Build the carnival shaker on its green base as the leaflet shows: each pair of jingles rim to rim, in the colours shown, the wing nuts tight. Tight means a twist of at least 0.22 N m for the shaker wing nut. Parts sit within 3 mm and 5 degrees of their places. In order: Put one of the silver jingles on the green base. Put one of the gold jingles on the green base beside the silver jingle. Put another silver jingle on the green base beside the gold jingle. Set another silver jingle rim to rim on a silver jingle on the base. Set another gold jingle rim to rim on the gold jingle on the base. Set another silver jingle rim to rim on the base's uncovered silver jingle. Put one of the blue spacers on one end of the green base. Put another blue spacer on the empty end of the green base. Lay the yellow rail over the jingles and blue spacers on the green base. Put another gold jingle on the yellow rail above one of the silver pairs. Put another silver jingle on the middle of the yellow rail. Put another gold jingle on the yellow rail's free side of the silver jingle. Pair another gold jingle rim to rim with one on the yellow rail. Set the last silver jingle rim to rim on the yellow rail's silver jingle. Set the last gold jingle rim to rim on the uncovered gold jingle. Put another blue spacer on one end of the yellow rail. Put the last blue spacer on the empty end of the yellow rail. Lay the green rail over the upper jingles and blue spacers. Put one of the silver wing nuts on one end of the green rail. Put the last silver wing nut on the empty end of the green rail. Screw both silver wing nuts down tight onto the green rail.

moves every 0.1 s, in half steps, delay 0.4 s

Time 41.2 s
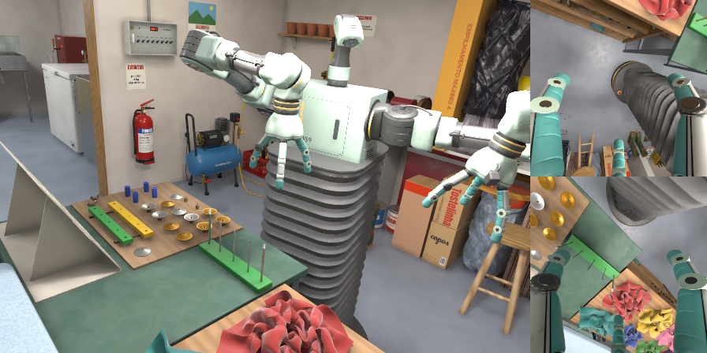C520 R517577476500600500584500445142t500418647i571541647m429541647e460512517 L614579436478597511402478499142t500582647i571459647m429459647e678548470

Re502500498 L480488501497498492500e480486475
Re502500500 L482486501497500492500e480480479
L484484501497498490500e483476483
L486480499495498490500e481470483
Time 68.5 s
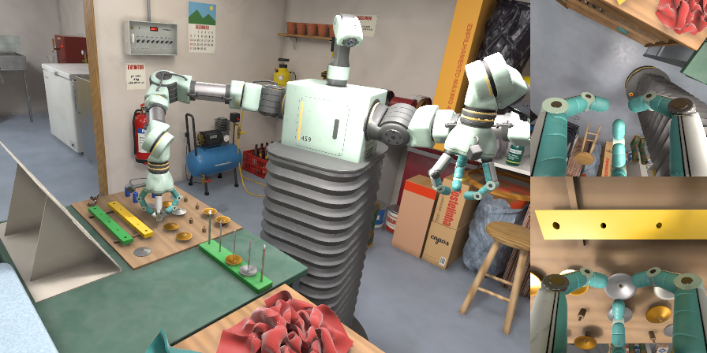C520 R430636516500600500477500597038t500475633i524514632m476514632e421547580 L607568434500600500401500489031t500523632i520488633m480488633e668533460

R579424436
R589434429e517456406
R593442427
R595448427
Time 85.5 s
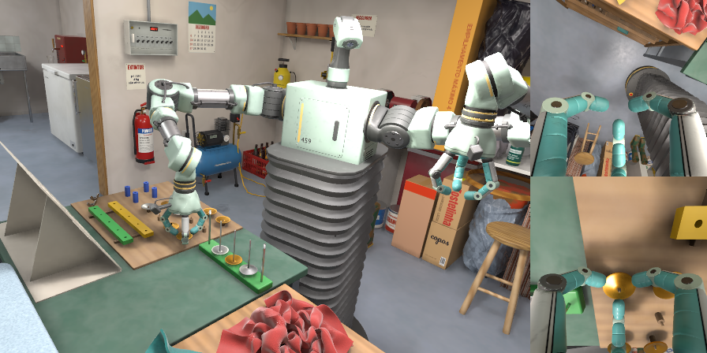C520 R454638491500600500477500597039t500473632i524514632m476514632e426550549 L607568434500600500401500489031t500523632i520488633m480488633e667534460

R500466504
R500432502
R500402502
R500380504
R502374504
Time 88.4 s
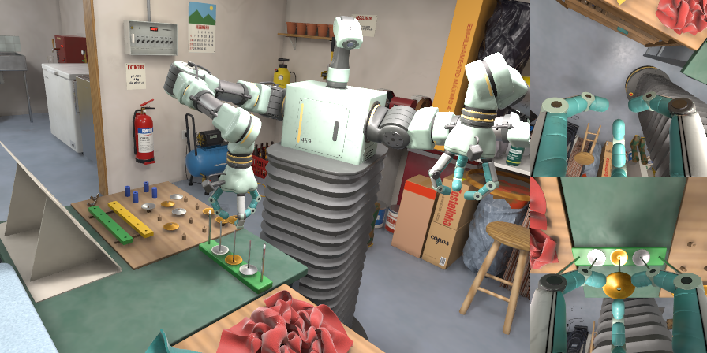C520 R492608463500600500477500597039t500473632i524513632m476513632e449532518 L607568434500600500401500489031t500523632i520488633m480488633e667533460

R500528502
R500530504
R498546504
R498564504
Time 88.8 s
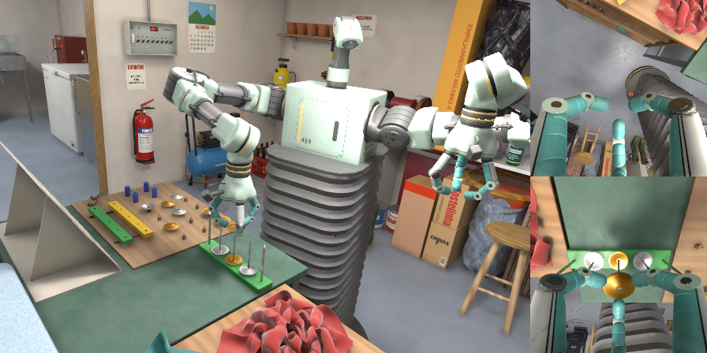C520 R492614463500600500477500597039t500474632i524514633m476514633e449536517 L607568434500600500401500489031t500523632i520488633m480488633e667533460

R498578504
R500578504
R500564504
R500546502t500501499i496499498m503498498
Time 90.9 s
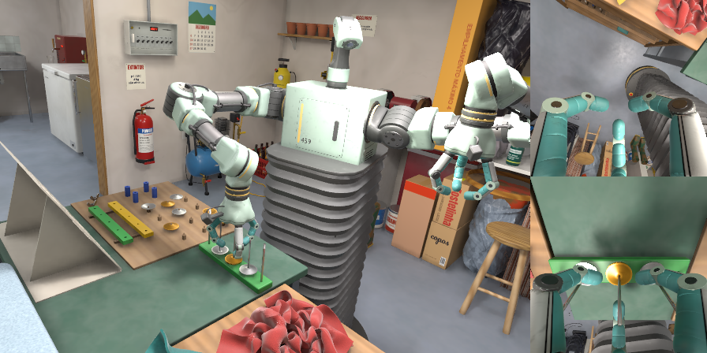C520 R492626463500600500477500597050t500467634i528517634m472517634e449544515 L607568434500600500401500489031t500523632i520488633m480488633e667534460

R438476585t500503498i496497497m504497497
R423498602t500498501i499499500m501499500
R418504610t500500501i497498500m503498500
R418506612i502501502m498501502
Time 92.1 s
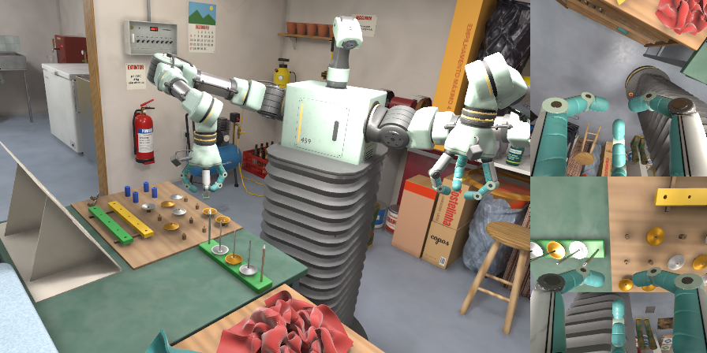C520 R467606496500600499477501597042t500471633i525514633m475514633e427531556 L607568434500600500401500489031t500523632i520488633m480488633e667534460

R440566585
R453554568
R466540551
R480522530
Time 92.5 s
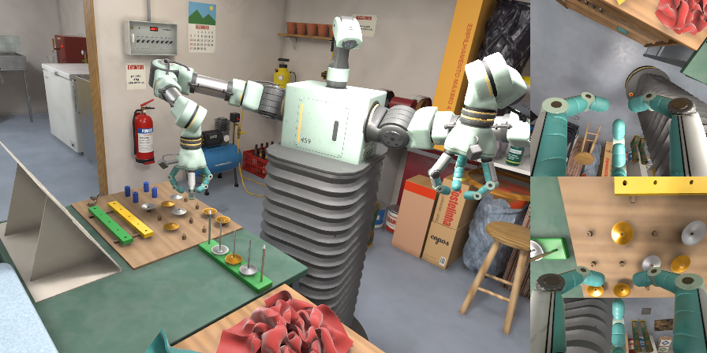C520 R453616515500600499477501597042t500471633i525515633m475514633e422538576 L607568434500600500401500489031t500523632i520488633m480488633e667534460

hold
hold
hold
hold
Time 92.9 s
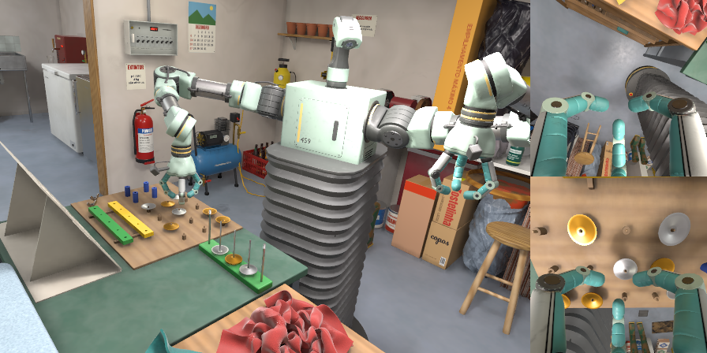C520 R445626526500600500478500597042t500471633i525515633m475514633e421544590 L607568434500600500401500489031t500523632i520488633m480488633e667534460

hold
R500518502
R500536500
R498550500e497532484
R498546500e497532488
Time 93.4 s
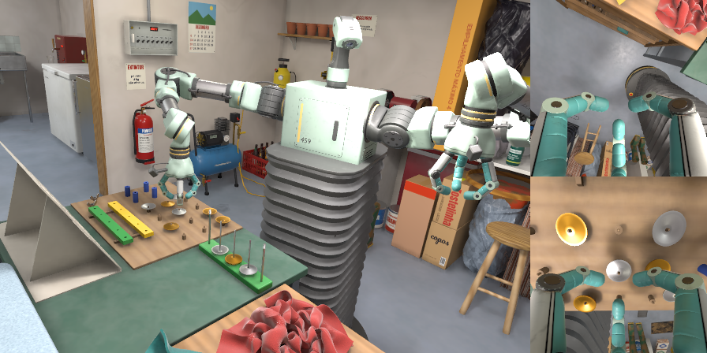C520 R443628529500600500478500597042t500471633i525515633m475514633e422545592 L607568434500600500401500489031t500523632i520488633m480488633e667533460

R500540502
R500530502500500500500t500504500i497498500m503498500
R500520502t500503499i497498499m503498499
Rt500503500i497498500m502499500
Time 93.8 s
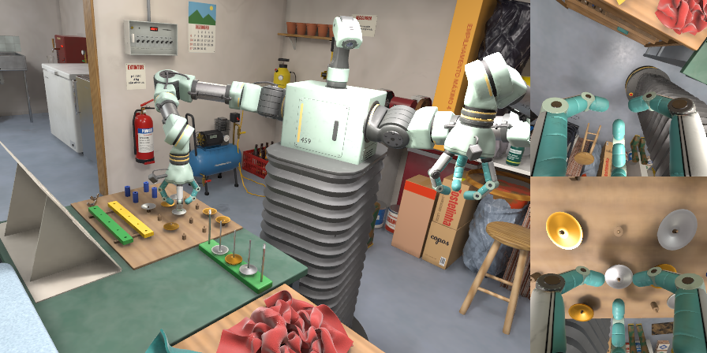C520 R443634529500600500478500597042t500471633i525515633m475514633e421548590 L607568434500600500401500489031t500523632i520488633m480488633e667534460

Rt500501499i498498499m503499499
R500506502t500503499i495497498m505497498
hold
hold
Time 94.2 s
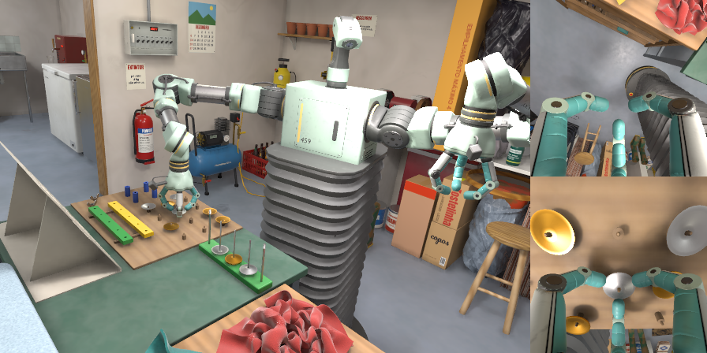C520 R443638529500600500478500598040t500473632i524514632m476514633e421551589 L607568434500600500401500489031t500523632i520488633m480488633e667534460

hold
R500486504
R500464502
R506430496
R513404485
R529394464
R544400443
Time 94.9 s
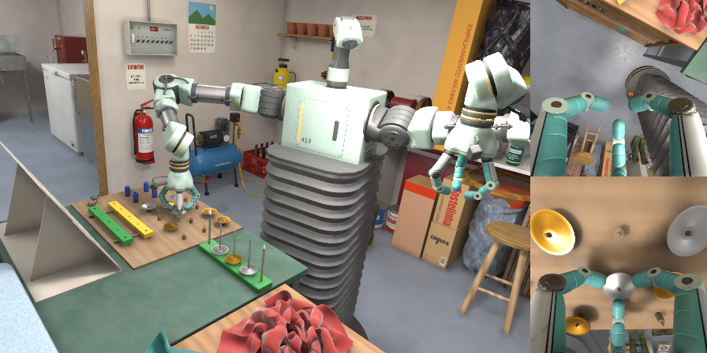C520 R443638529500600500478500598039t500473632i524514632m476513632e421551589 L607568434500600500401500489031t500523632i520488633m480488633e667534460

R558414421e503446404
R566428411
R569438405
R573446404
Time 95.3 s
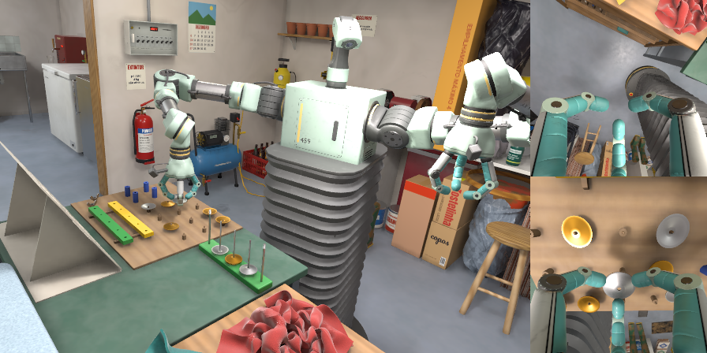C520 R444625526500600500478500597039t500473632i524514632m476513632e421546590 L607568434500600500401500489031t500523632i520488633m480488633e667534460

R575456400
R577468398
R576484396
R576494396
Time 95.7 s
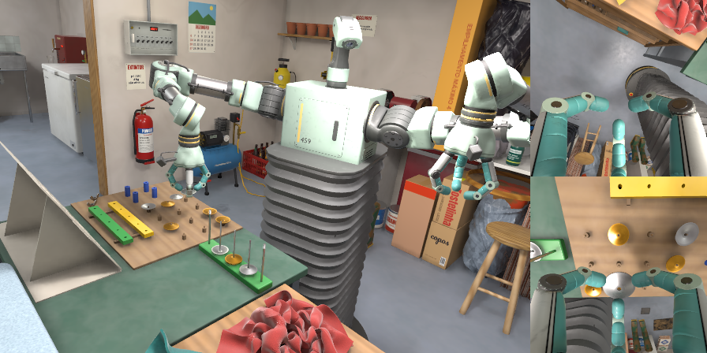C520 R454612512500600500478500597039t500473632i524514632m476513632e422537572 L607568434500600500401500489031t500523632i520488633m480488633e667533460

R575500400
R569502407
R557502426
R540502447
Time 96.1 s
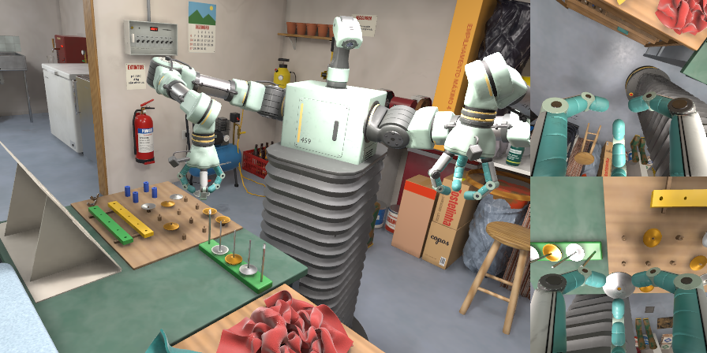C520 R467606494499600501478499597039t500473632i524514632m476513632e428533551 L607568434500600500401500489031t500523632i520488633m480488633e667534460

R522500472
hold
R502498500
hold
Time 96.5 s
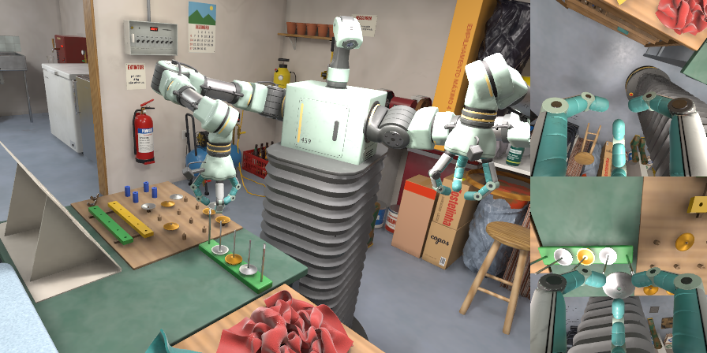C520 R479607478500600501478499597039t500473632i524514632m476513632e437534532 L607568434500600500401500489031t500523632i520488633m480488633e667534460

hold
hold
R500510502
R498522504
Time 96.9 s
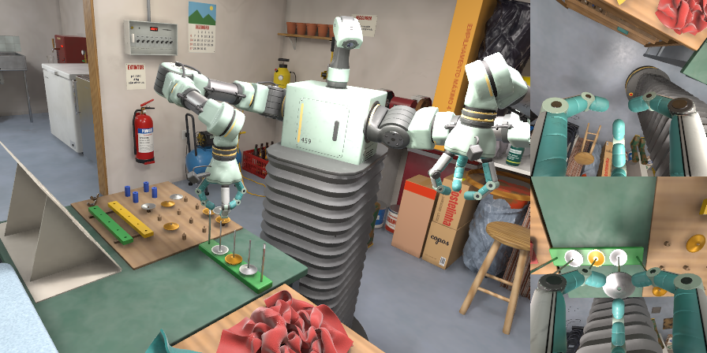C520 R482607474500600500478499597039t500473632i524514632m476513632e439534529 L607568434500600500401500489031t500523632i520488633m480488633e667533460

R498532504
R498534504
R498532502
R500530502
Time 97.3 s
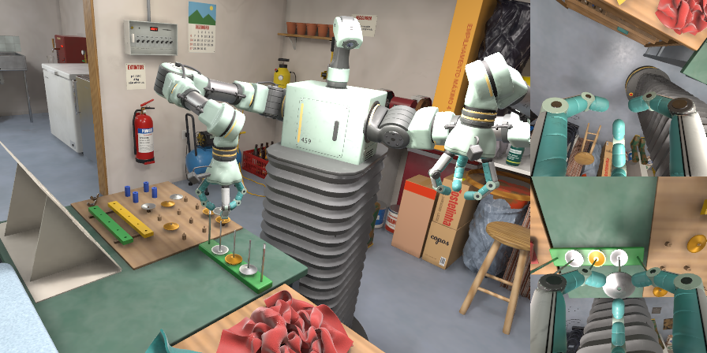C520 R482608474500600500478500597039t500473632i524514632m476513632e439535528 L607568434500600500401500489031t500523632i520488633m480488633e667534460

R500528502
R500532504
R498546504
R498564504
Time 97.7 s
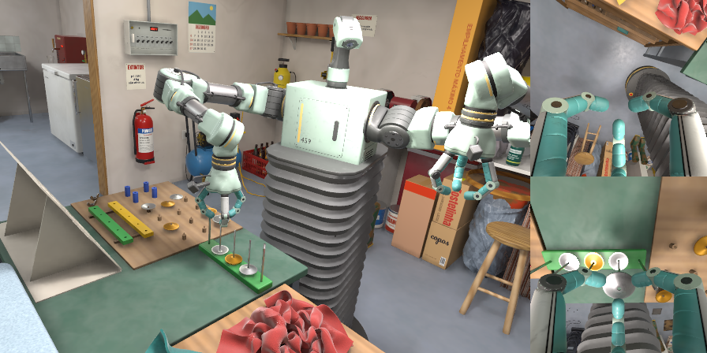C520 R482613474500600500478500597039t500473632i524514632m476513632e439538528 L607568434500600500401500489031t500523632i520488633m480488633e667534460

R500576504
R500578502
R500564502e505540490
R500546504i497497499m504499499e505530492
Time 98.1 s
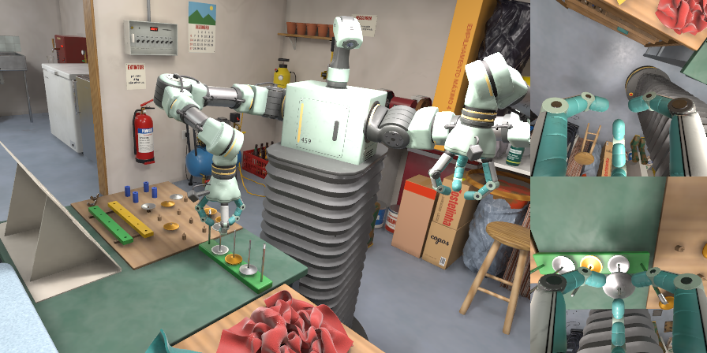C520 R482619474500600500478500597039t500473632i524514632m476513632e439542527 L607568434500600500401500489031t500523632i520488633m480488633e667534460

R500524502t500501500i499499500m501500500e502514498
R498512504t500499500i501500500m499500500e502510498
Rt500497500i502501500m497501500e502502498
Rt500496500i503502500m496502500
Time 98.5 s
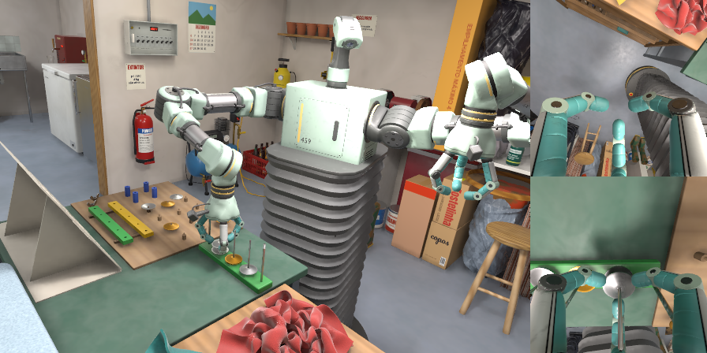C520 R482633474500600501478499597039t500473632i524514632m476513632e439551525 L607568434500600500401500489031t500523632i520488633m480488633e667533460

Rt500496501i503502501m496503501
R500498502t500497501i502502501
hold
hold
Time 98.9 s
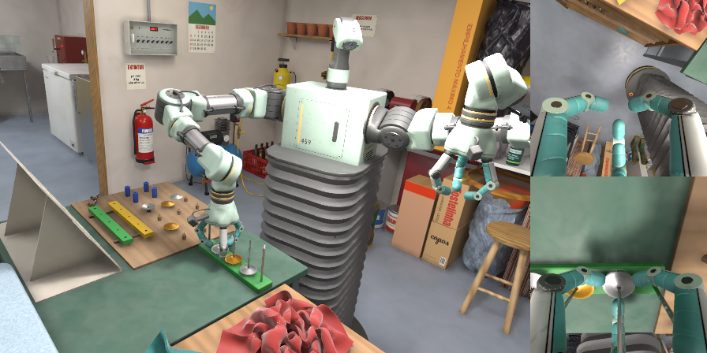C520 R482636474500600500478500597042t500471633i526514633m475514633e440553525 L607568434500600500401500489031t500523632i520488633m480488633e667534460

R500478502
R500456502i501500500
R500420502
R500396504
R500376504500498500500
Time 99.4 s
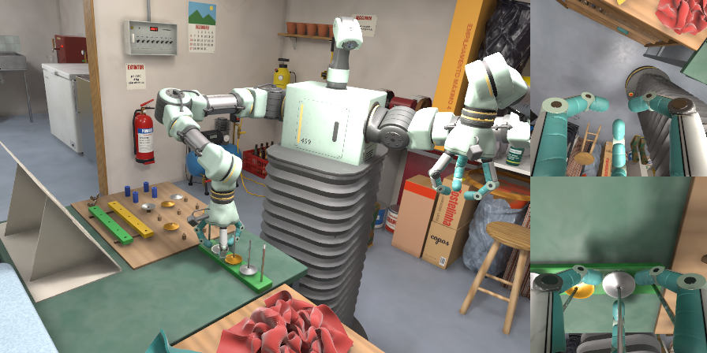C520 R482636474500600500478500597049t500467634i528516634m472516633e440552525 L607568434500600500401500489031t500523632i520488633m480488633e667534460

R496372506t500504499i496498499m503498499
R487386513t500505499m504498499
R472410526i496498499m504498499
R450446550i495497500m505497500
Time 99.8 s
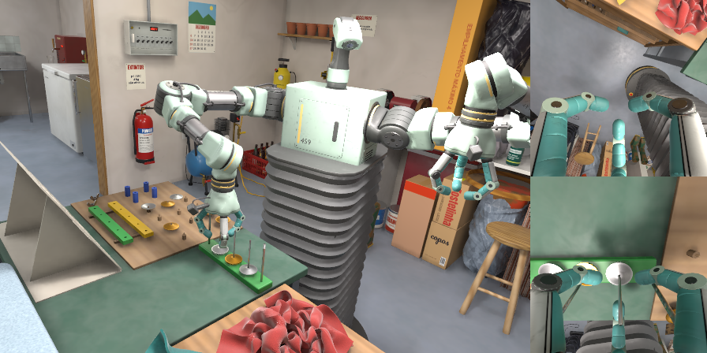C520 R482628474500600500478500598049t500467634i529516634m472516633e439545526 L607568434500600500401500489031t500523632i520488633m480488633e667534460

R425476570t500501500
R410500585t500503499i499500499m501499499
R401510592t500506499i497499498m503498498
R401516594t500500499i499499500m501499500
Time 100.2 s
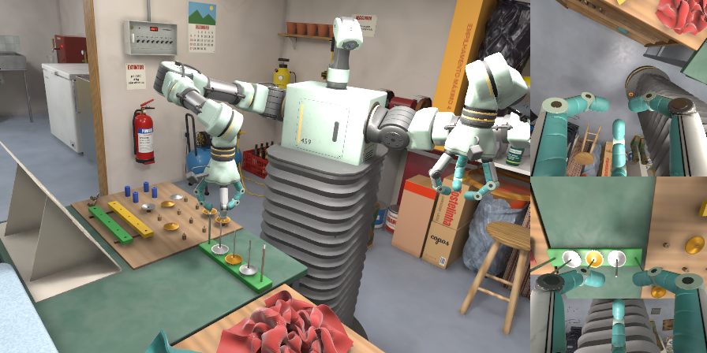C520 R480606475500600500477500597042t500472633i525514633m475515633e438533531 L607568434500600500401500489031t500523632i520488633m480488633e667534460

R401520594500500500500t500500499i496498499m503498499
R403524592t500500501i500500501m500500501
R403528592t500502500i499499499m502499499
R403532592t500501501i501501501m499501501
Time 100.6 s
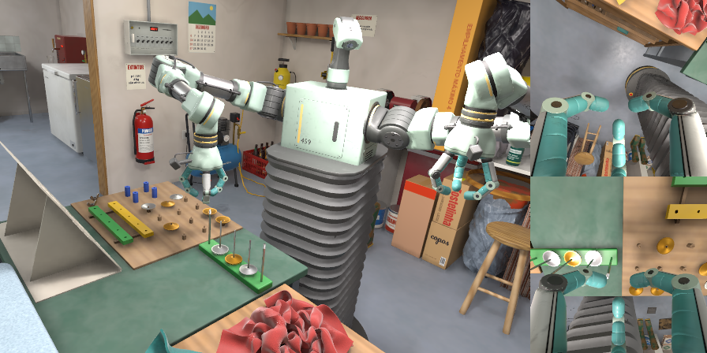C520 R469604486500600500477500597035t500474632i522513632m478513632e430532547 L607568434500600500401500489031t500523632i520488633m480488633e667534460

R403534592
R402536590
R402536590i501500500
R404534589e503524592
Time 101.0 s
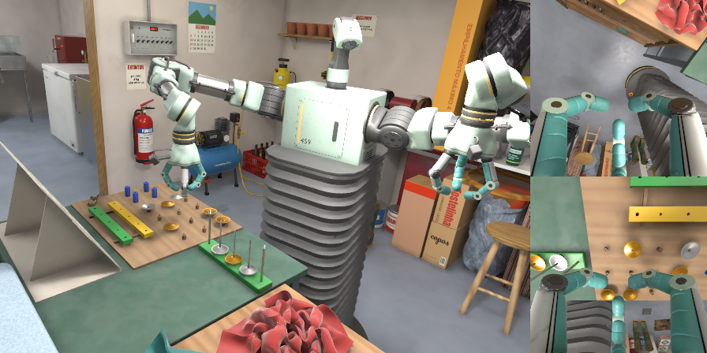C520 R450608503500600500477500597031t500476632i520512632m480511632e423535567 L607568434500600500401500489031t500523632i520488633m480488633e667534460

R405534591
R404534589
R404534589
R408534587
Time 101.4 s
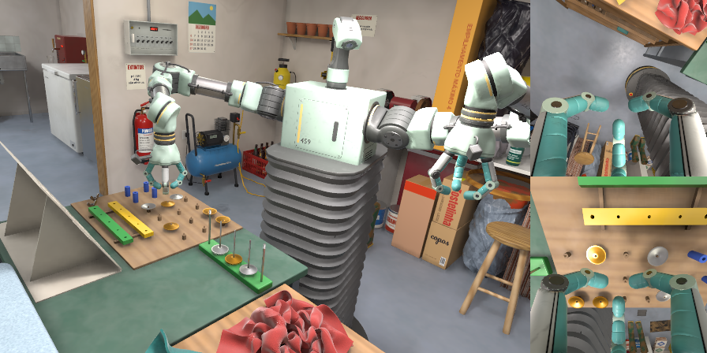C520 R433615518500600500477500597032t500476633i520512633m479512632e422541586 L607568434500600500401500489031t500523632i520488633m480488633e667534460

R414530581
R431524565
R449516548
R472508528
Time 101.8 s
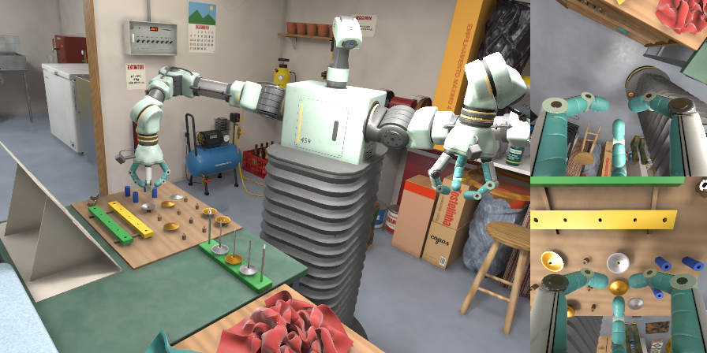C520 R417621532500600500477500597032t500476633i521512632m479512632e423545601 L607568434500600500401500489031t500523632i520488633m480488633e667534460

hold
hold
hold
hold
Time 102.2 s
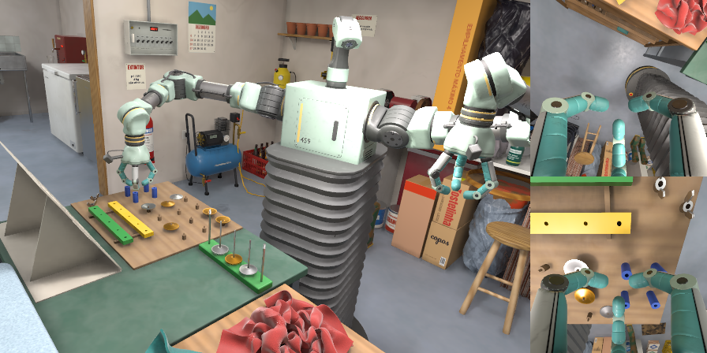C520 R405625543500600500477501597032t500476633i521512632m479512632e425549609 L607568435500600500401500489031t500523632i520488633m480488633e667534460

hold
hold
R504496500
hold
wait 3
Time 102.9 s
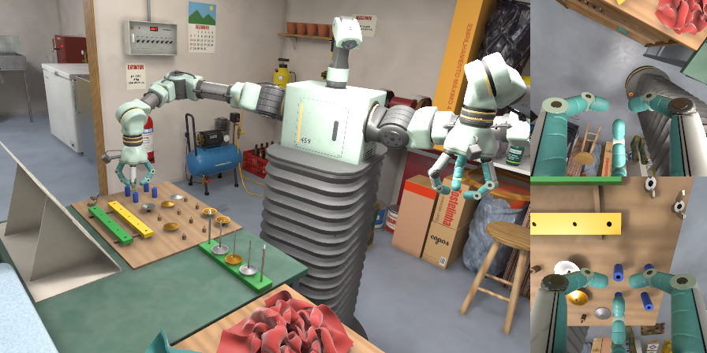C520 R402626546500600500477500597032t500476633i521512632m479512632e425550610 L607568434500600500401500489031t500523632i520488633m480488633e667534460

R500512500
R500524500
R500534502
R500534502
R500530502
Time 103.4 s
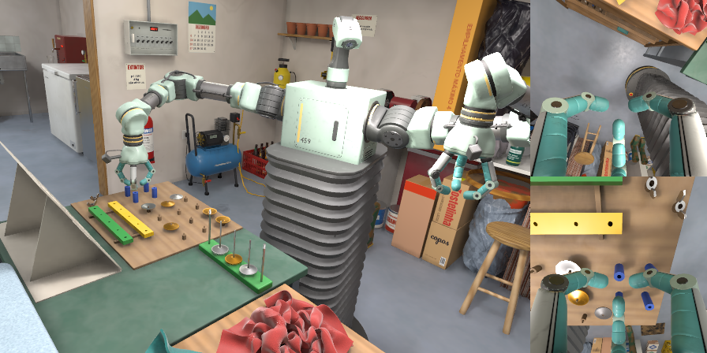C520 R403626546500600500477500597032t500476633i521512632m479512632e425550610 L607568434500600500401500489031t500523632i520488633m480488633e667534460

R502526502t500504500i497498500m503498500
R502518502t500505500i496498500m504498500
R502510502t500505500i496498500m504498500
Rt500504500i496498500m504497500
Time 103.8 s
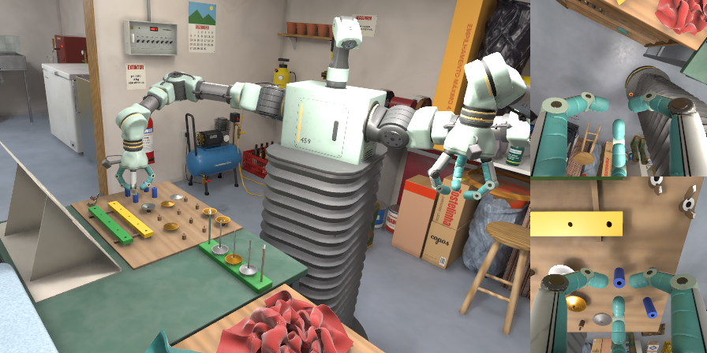C520 R402631545500600500477500597032t500476633i521512632m479512632e425551609 L607568434500600500401500489031t500523632i520488633m480488633e667534460

Rt500503500i496498500m504497500
Rt500503500i496498500m504498500
Rt500500499i498499499m502499499
Rt500503498i496497497m505498497
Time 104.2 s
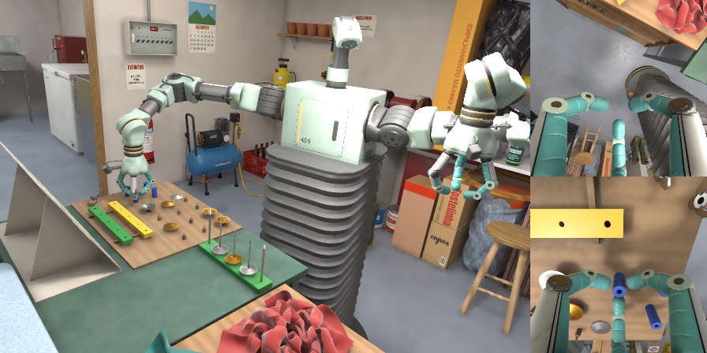C520 R402635545500600500477500597024t500481633i518510632m483510632e425551608 L607568434500600500401500489031t500523632i520488633m480488633e667534460

Rt500503498i495497497m505497497
R500486500
R500466500t500503499
R506438498
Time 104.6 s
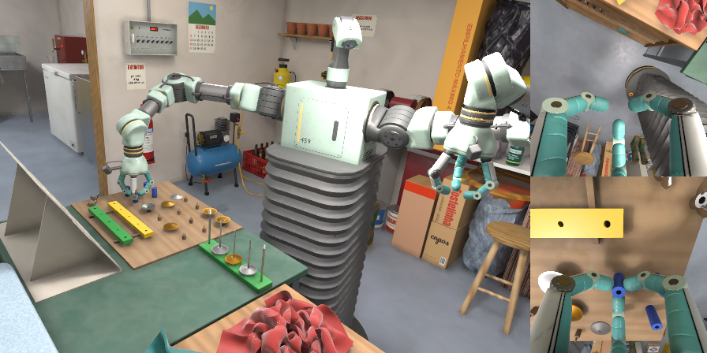C520 R402635545500600500477500597016t500484632i514508632m486508633e425552608 L607568434500600500401500489031t500523632i520488633m480488633e667534460

R513410491
R532402474
R556412450
R579434426
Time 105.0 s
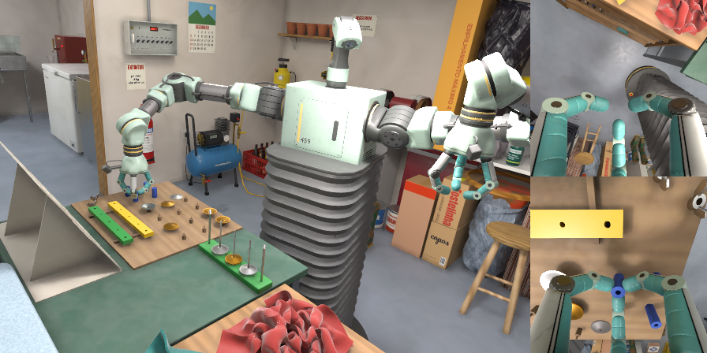C520 R402634545500600500477500597013t500484632i513507631m488507631e425551608 L607568434500600500401500489031t500523632i520488633m480488633e667534460

R594452413
R601462406
R603466406
R603466406
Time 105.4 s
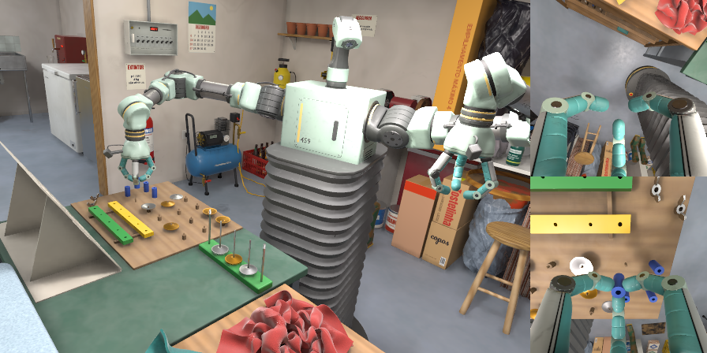C520 R406619542500600499477501597013t500485632i513507632m488507632e425548609 L607568435500600500401500489031t500523632i520488633m480488633e667534460

R603464408e494468392
R603466408e500466388
R603466408e507466381
R601466406
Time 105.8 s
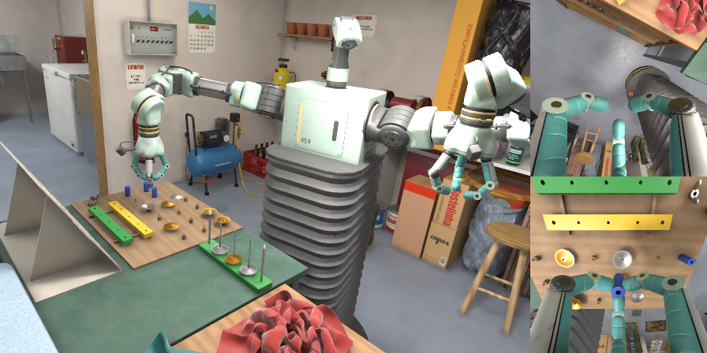C520 R422612526500600500477500597013t500485632i513507632m488507632e422543596 L607568434501600500401501489031t500523632i520488633m480488633e667533460

R603468406
R603474406
R603480406
R603488404
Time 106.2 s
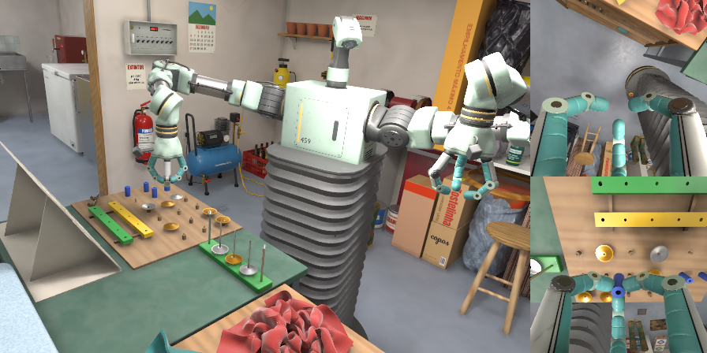C520 R440607510500600500477500597013t500485632i513507632m488507632e422538578 L607568434500600500401500489031t500523632i520488633m480488633e667533460

R605492404
R605496404
R603496406
R603498406
